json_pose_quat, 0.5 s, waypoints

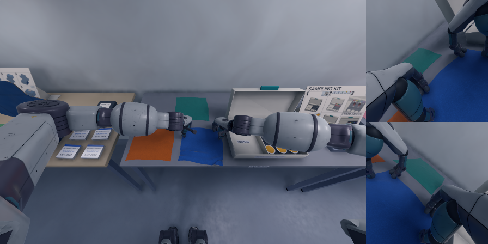R 583 -223 21, 1 0 -100, 98 21 1, 43, tips 21 26 153, 30 90 155, 6 90 155. L 600 -20 20, 1 0 -100, -94 34 -1, 44, tips 21 -26 153, 30 -90 155, 5 -90 154. Base. Head 0 50. Camera 131 0 673, 64 0 -77, 0 -100 0
{"right": {"position": [0.583, -0.223, 0.021], "rotation": [0.004, 0.627, 0.779, 0.001], "gripper": 0.043, "thumb": [0.021, 0.026, 0.153], "index": [0.030, 0.090, 0.155], "middle": [0.006, 0.090, 0.155]}, "left": {"position": [0.600, -0.020, 0.020], "rotation": [0.002, -0.576, 0.818, -0.002], "gripper": 0.044, "thumb": [0.021, -0.026, 0.153], "index": [0.030, -0.090, 0.155], "middle": [0.005, -0.090, 0.154]}, "base": [0.000, 0.000, 0.000], "head": [0.000, 0.873]}

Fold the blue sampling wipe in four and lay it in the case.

{"right": {"position": [0.583, -0.223, 0.018], "rotation": [0.006, 0.627, 0.779, 0.003], "gripper": 0.027, "thumb": [0.021, 0.034, 0.153], "index": [0.030, 0.079, 0.155], "middle": [0.006, 0.081, 0.155]}, "left": {"position": [0.601, -0.020, 0.017], "rotation": [0.004, -0.576, 0.818, -0.004], "gripper": 0.029, "thumb": [0.021, -0.032, 0.153], "index": [0.030, -0.081, 0.155], "middle": [0.005, -0.081, 0.154]}, "head": [-0.002, 0.873]}
